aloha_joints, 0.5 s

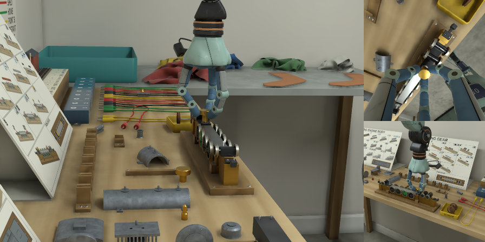R joints -3 16 118 0 38 167, 404 23 83, 0 0 -100, -96 -28 0, 21, tips 0 -18 146, 16 9 146, -16 9 147. Torso joints 272. Base. Camera 340 1053 304, 10 -97 -23, -99 -11 3
[-0.054, 0.282, 2.052, -0.008, 0.668, 2.920, 0.15, 0.000, -0.018, 0.146, 0.016, 0.009, 0.146, -0.016, 0.009, 0.147, 0.272, 0.000, 0.000, 0.000]

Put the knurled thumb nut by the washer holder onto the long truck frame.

[-0.054, 0.283, 2.050, -0.011, 0.670, 2.187, 0.20, 0.000, -0.022, 0.146, 0.019, 0.011, 0.146, -0.019, 0.011, 0.147, 0.272, 0.000, 0.000, 0.000]
